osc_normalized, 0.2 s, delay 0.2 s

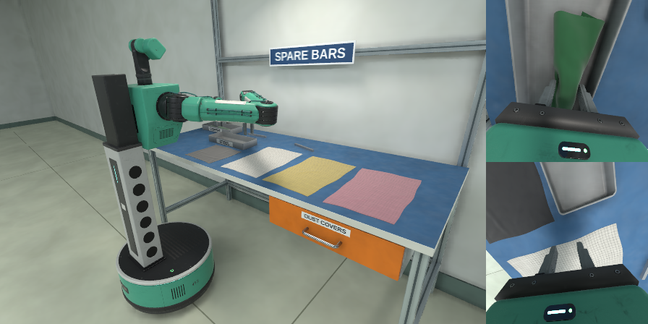R 517 -270 927, -1 1 -100, 98 -19 -1, 40. L 772 285 833, -1 0 -100, -100 1 1, 44. Base. Camera -617 -1319 1332, 67 65 -36, 68 -73 -5

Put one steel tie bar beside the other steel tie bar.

[0.000, 0.000, 0.000, 0.000, 0.000, 0.000, 0.28, -0.003, 0.004, 0.129, 0.000, 0.000, 0.000, 0.19, 0.000, 0.000, 0.000]
